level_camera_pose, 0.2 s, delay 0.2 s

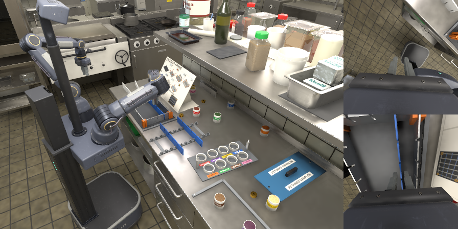R -126 929 1430, 0 100 0, 87 0 50, 18. L -635 759 1558, 0 100 0, 88 -1 -47, 18. Base. Camera 1009, 0 59 81, 100 0 0
R468732608500600500587500550018 L341690639500600500588499453018 B500500500

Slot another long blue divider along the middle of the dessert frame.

R480725594500600500587500550021
